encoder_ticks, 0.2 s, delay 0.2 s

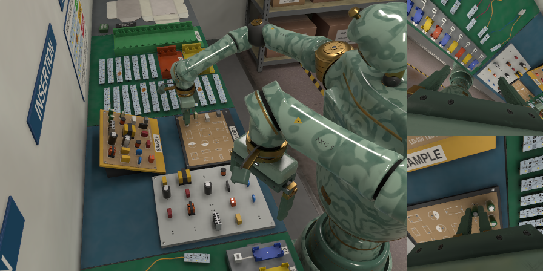R joints 86 70 -94 85 111 -86 41, 484 -476 33, 0 0 -100, 0 -100 0, 15. L joints 147 36 -113 104 162 -108 124, 437 165 359, 0 0 -100, 50 -87 0, 110. Torso joints 278. Base. Camera 627 589 931, -14 -72 -68, -98 20 -1
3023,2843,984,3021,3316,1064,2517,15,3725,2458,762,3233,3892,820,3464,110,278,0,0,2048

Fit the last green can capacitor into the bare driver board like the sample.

3009,2834,983,3008,3308,1082,2508,0,3724,2457,762,3232,3892,820,3464,110,278,0,0,2048
